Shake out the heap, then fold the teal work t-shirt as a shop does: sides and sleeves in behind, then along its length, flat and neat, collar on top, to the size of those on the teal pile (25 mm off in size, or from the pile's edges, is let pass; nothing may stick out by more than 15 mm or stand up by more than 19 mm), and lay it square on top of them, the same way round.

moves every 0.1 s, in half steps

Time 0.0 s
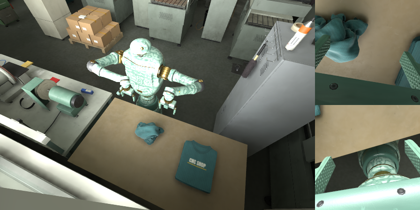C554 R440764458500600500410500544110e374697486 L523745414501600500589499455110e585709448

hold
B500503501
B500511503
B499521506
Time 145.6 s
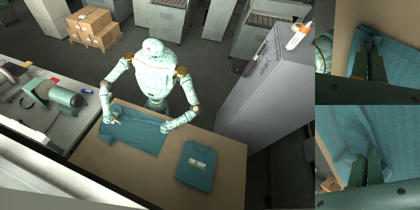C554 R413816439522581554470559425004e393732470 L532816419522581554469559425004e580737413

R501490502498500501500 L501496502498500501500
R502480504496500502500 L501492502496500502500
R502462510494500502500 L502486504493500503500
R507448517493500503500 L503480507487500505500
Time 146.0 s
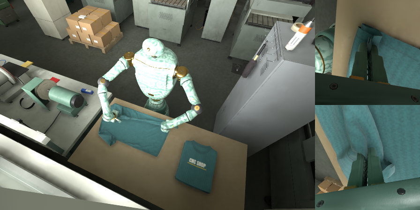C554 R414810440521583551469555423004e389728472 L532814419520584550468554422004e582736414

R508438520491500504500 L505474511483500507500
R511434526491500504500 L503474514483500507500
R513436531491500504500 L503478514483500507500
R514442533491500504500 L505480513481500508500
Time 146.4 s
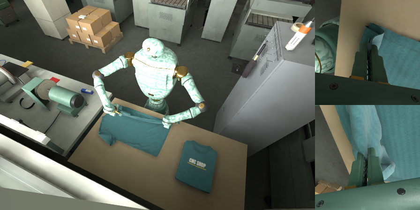C554 R416796446518588544467547418004e380717480 L533809422515591539466542416004e590732416

R515450537491500504500 L506484515481500508500
R516456539489500505500 L506488515481500506500
R517460543489500505500 L507490517481500506500
R519464546491500504500 L507490517480500508500
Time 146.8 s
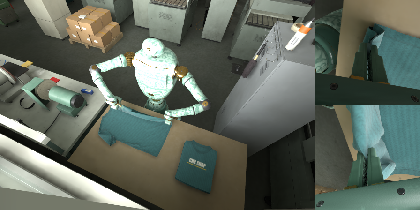C554 R420787454514592536465539414004e373710489 L534806426510596525464527411004e597730419

R521468552493500503500 L508492519480500508500
R525470555493500503500 L508494520481500508500
R525474561491500504500 L509494522481500508500
R526478563491500504500 L509494522481500506500
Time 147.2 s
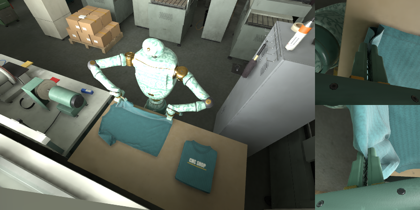C554 R425781467512595529464531412004e369706498 L536805430504599511463511408004e603729424

R524482559493500503500 L508496520483500505500
R522488554494500502500 L508498519485500506500
R518494538496500502500 L505500513489500505500
R510498524496500502500 L503500507493502503500
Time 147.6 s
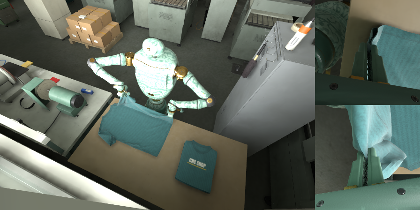C554 R429779477510596524464526411004e367705504 L537805433500600501463501407004e607729427

R505498511
L501498502
hold
R500500500
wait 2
R500500500
hold
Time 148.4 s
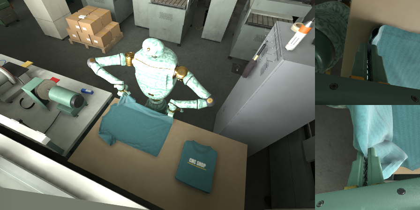C554 R429779478510597524464526411004e367705505 L537804434500600500462500407004e607729428

hold
R498500501
hold
R500500500
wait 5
R502502504502500499500 L501502502502500499500
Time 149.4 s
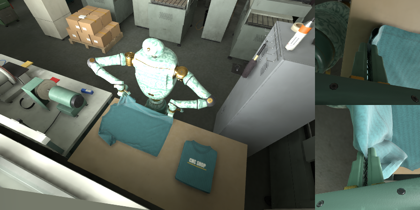C554 R429779478510597524464526411004e367705505 L537804434500600500462500407004e607729428

R500508506504500498500 L502504504507498497500
R500514511506500498500 L502506506513498495500
R502518514509500496500 L503508507519500492500
R502518514509500496500 L503508507520500492500
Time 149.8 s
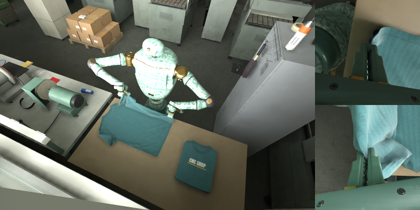C554 R429782480512595529464531412004e367707504 L538806435504599510463510408004e605729426

R502518514509500496500 L501508508520500492500
R503514512507500497500 L500506506517500493500
R501510508506500498500 L502504504511500495500
R497506499504500498500 L501502502507500497500
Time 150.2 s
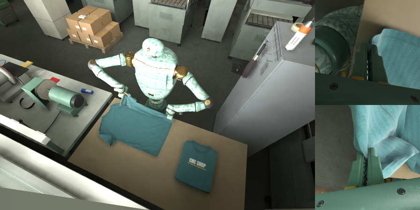C554 R430785482514593534465537414004e367709504 L538807436509597522464523410004e602730424

R495504489 L500500500
R490506476504500498500 L498498496506500500500
R485510467506500498500 L497498493510500498500
R481514460506500498500 L496500491511500495500
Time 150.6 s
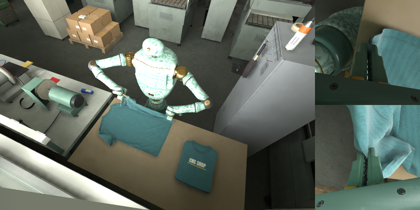C554 R428787477515592537465540415004e368710501 L538807435510596526464528411004e601730423

R479518454506500498500e511502469 L495502489511500495500
R478520453506500498500 L495502487513500495500
R479522454507500497500 L495502487513500495500
R482522456507500497500 L495504489513500495500
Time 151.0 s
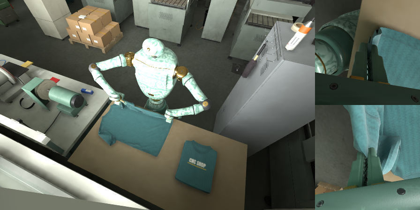C554 R423791467517589542467546418004e371712494 L537808432514593535465538414004e597731420

R483524457506500498500 L495504487513500495500
R483526459506500498500 L495504487511500495500
R482528462507500497500 L495504487511500495500
R484528461507500497500 L494504485511500495500
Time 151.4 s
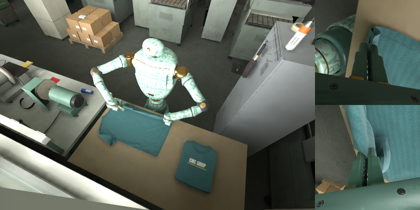C554 R419797458519586548468552421004e375716486 L535809429518588543467547418004e592732418

R485530463507500497500 L494506485511500495500
R486534465507500497500 L494510485513500495500
R486538465509500496500 L493512483514500497500
R484540466509500496500 L491514484512500497500
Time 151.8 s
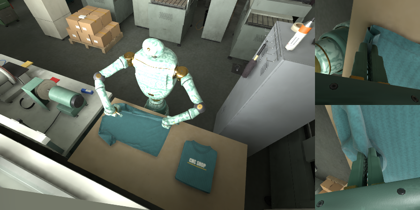C554 R416805450522581554470558424004e382723478 L534811425521583552469556423004e586734415

R485540467507500497500 L491518484511500495500
R489538472506500498500 L494518485511500495500
R490534476506500500500 L495516487509500496500
R493524483504500500500 L496510491506500498500
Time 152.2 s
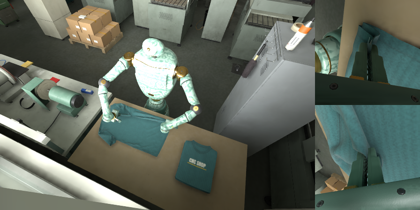C554 R413813443524577558471563428004e391731471 L532815422523578558471563428004e580738413

R497514493502500499500e519526494 L498506494504500498500
R499506498
L501500502
hold
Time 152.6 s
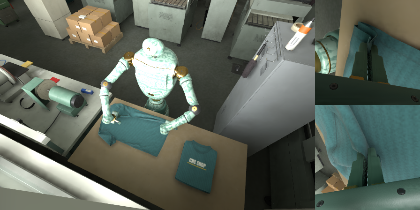C554 R413815442524577559471564429004e394735471 L532816421524577559471564429004e578738413

hold
hold
R497496497500500500510 L498496496500500500510
R494492492500500500519 L496492491500500500519
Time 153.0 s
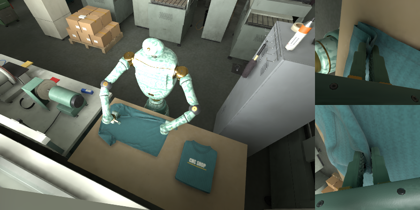C554 R412815441524577559471564429023e394735471 L532816420524577559471564429021e578738413

R495490489e506508493 L495490489
R497492488500500500511e507510497 L495492489500500500511
R495492489e508508494 L495492489
R495490489500500500511e510504494 L495490489500500500511
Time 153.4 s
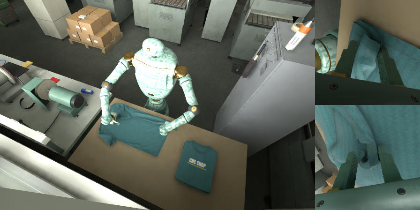C554 R411813438524577559471564429045e396736470 L531814418524577559471564429045e577737412

R496492491e510504494 L495490489
R495492489e508504494 L495492489
R495494489498498501500e505504496 L495492487
R494494485494498502500e504502498 L492488480
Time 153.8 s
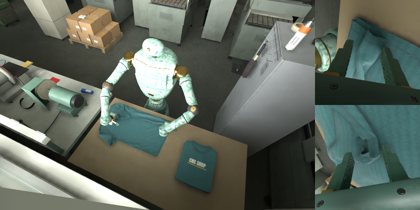C554 R410812436524577559471564428045e397737469 L530812415524577559471564429045e575736411

R489490474489500505500e501494497 L486482465
R485486463483500507500 L482474456
R483480459478500509500 L483468457491500504500
R484474466476500510500 L487462464480500508500
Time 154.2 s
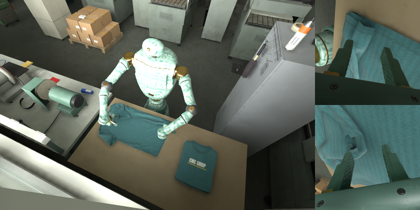C554 R407808428519586547468551420045e396734469 L526806405523580556470560426045e571733409

R488466481477500512500 L492458471474500511500
R491460493476500510500 L498456473471500509500
R487456501476500510500 L499456472470500510500
R483452505476500510500 L502454473470500512500
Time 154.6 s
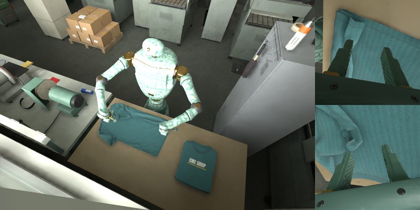C554 R404800426512594531465533412045e385727476 L525797399515592537466540415045e579726410

R477446512476500510500 L507452475470500512500
R472440516475500508500 L512448476470500512500
R470434521477500507500 L512446478472500511500
R469430525478500509500 L515446479472500511500
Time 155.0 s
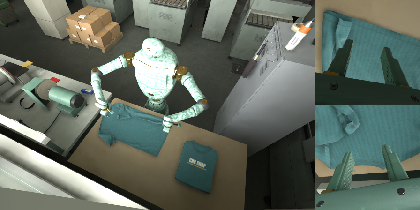C554 R398786430505599512463513408045e374719489 L527785394506599515463517409045e589720413

R471434529480500508500 L516448481474500511500
R475442530483500507500 L515454485479500506500
R481456523489500505500 L511466491484500504500
R486472514494500502500 L507480495491500504500
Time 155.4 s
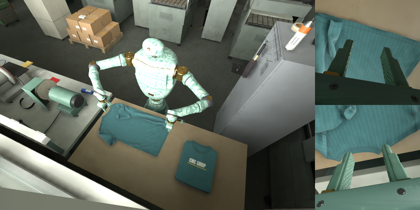C554 R393775435500600500463500407045e368713502 L530777391501600501462501407045e597716417

R494488507 L505490496
R499496503
L500500500500500500500
hold
hold
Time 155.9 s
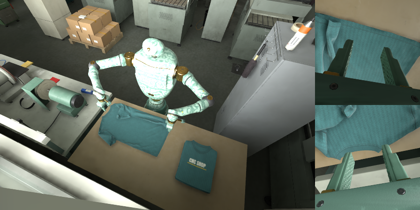C554 R392774436500600500463500407045e367712504 L530776390500600500462500407045e598716418

R505504502
R512510504
R523522508
R531534511
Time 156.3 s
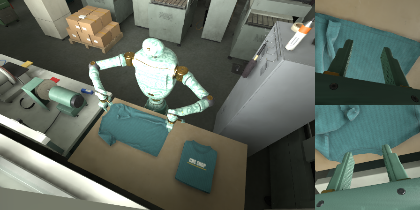C554 R396777437500600500463500407045e367713503 L530776390500600500462500407045e598716418

R533544512
R533548512
R533552512498500501500
R531554511e505520491
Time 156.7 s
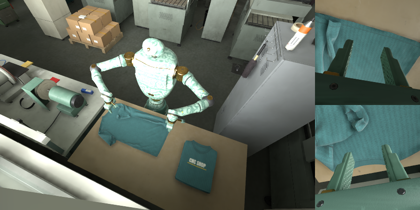C554 R403789439500600500463500407045e368718502 L530776390500600500462500407045e598716418

R526554511500500500500
R521554509
R514556507
R509556507
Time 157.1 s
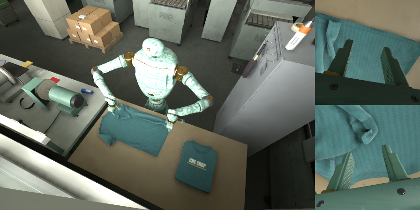C554 R407801441500600500463500407045e370724500 L530776390500600500462500407045e598716418

R507556506
R503558503
R501552502
R499546503
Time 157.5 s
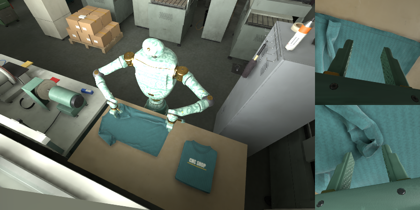C554 R408813441500600500463500407045e372730499 L530776390500600500462500407045e598716418

R499532503
R501520502
hold
hold
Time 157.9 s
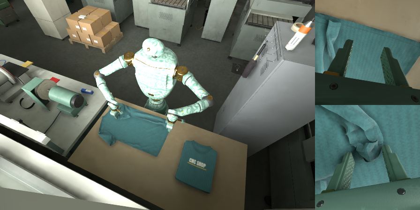C554 R408817442500600500463500407045e373733499 L530776390500600500462500407045e598716418

hold
hold
R500500500500500500490
R501500502
hold
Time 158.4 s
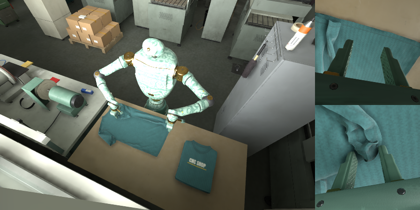C554 R408817442500600500463500407035e373733499 L530776390500600500462500407045e598716418

hold
R501498502500500500490
R501498502500500500490
R501500502500500500497
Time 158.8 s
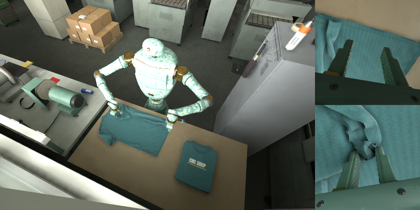C554 R408817442500600500463500407025e373733499 L530776390500600500462500407045e598716418

hold
R500500500500500500490
hold
R501498502
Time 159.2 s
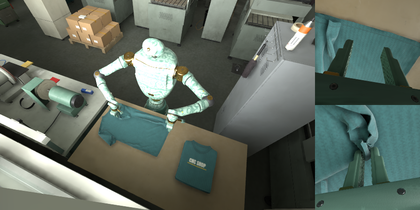C554 R408817442500600500463500407012e373733499 L530776390500600500462500407045e598716418

R501498502500500500494
R501500502500500500494
R501500502
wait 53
R499492503
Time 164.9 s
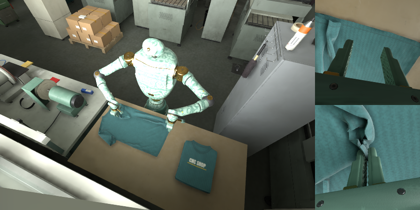C554 R408817442500600500463500407005e373733499 L530776390500600500462500407045e598716418

R499484503502500499500
R498470505504500498500
R494458507506500498500
R494448511507500497500
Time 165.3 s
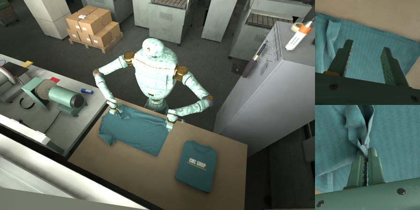C554 R407811443501600502463503407005e371730500 L530776390500600500462500407045e598716418

R495442513509500496500
R495444515509500496500
R495446515509500496500
R496448517511500495500
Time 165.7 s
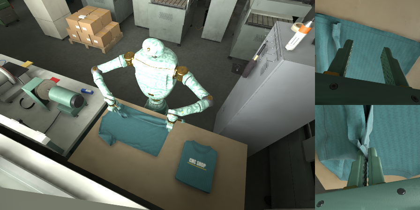C554 R406799446504600509463509408005e369723502 L530776390500600500462500407045e598716418

R498450520511500495500
R501452528509500496500
R501452534510500498500
R504454542510500498500
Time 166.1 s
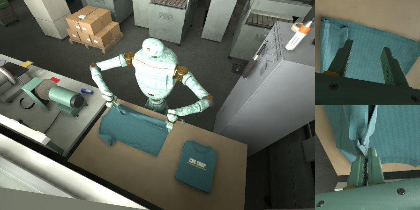C554 R406788452506599516463517409005e367717505 L530776390500600500462500407045e598716418

R508458546511500495500
R512462551511500495500
R515468552509500496500
R517476551509500496500
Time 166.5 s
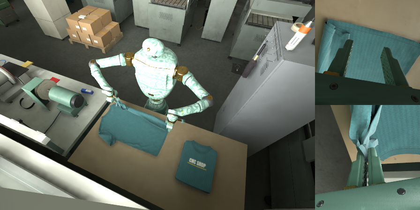C554 R408780462509597522464524410005e365713511 L530776390500600500462500407045e598716418

R519482551509500496500
R519486553509500496500
R520488554509500496500
R519490553507500497500
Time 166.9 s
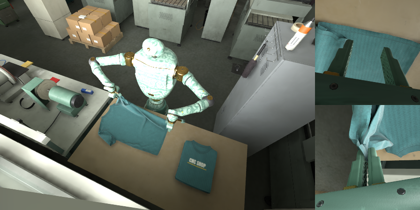C554 R411777472511596527464529411005e364712517 L530776390500600500462500407045e598716418

R518494544507500497500
R514496533
R508498520504500498500
R504500509
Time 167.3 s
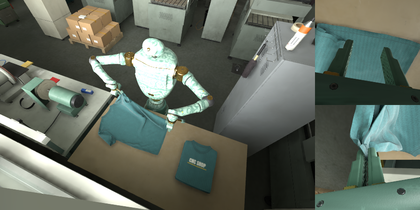C554 R415776481513594531465533413005e364712521 L530776391500600500462500407045e598716418

hold
hold
hold
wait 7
R503504503502500499500 L500502504
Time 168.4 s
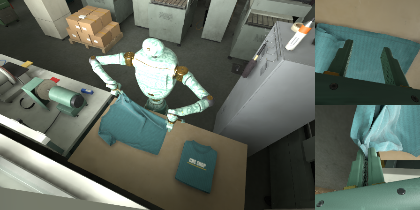C554 R415776482513594531465534413005e364712521 L530776391500600500462500407045e598716418

R509508505 L500504506
R513514505504500498500 L499508509
R516518508 L497510514500500500497
R514516507504500498500 L497514519
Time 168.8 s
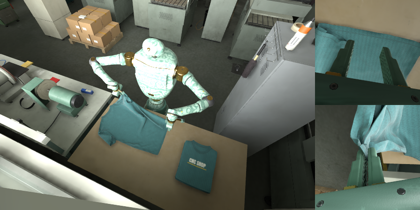C554 R418779483514593534465536414005e364713519 L530778393500600500462500407042e599717418

R510510504 L496516521
R503506497 L496518523
R497502488502500499500e501494487 L498518522
R491500478504500498500 L498516520e503498501
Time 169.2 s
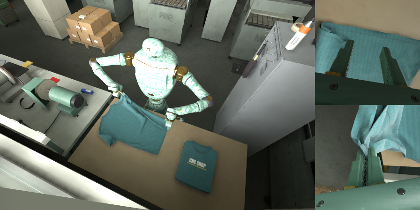C554 R418781481515592535466538414005e364714516 L529782398500600500462500407042e599718419

R486500467504500498500 L496518521500500500497
R483504457504500498500 L496516521500500500497
R481508454504500498500 L496518521
R481510454506500498500 L498518520
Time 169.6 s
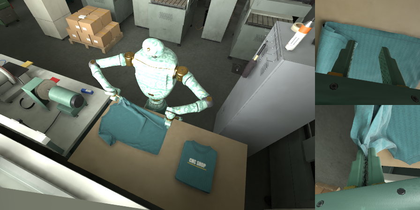C554 R414782472516591539466542416005e366714510 L528786402500600500462500407039e599719418

R479510454506500498500 L498518522
R482514456506500498500 L496516523
R483518457506500498500 L496516521500500500497
R483524459506500498500 L496518521
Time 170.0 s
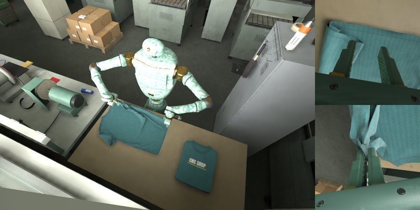C554 R410786462518588543467547418004e368715501 L528790407500600500462500407036e599721419

R483528459506500498500 L496518521
R484534461506500498500 L496518521
R483536464506500498500 L496518523
R487538469507500497500 L498514520
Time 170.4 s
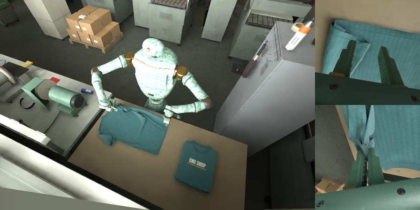C554 R407793453520585548468552421004e372720492 L527794412500600500462500407036e598723419

R489538472508500499500 L498512516
R490540476508500499500 L498510512
R490542476507500497500 L499506507
R489544479507500497500
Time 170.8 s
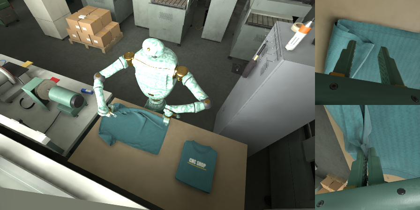C554 R405802448522581554470559425004e379726484 L526796414500600500462500407036e598725419

R492546481507500497500
R494544485507500497500
R495540489506500498500
R497528493504500500500
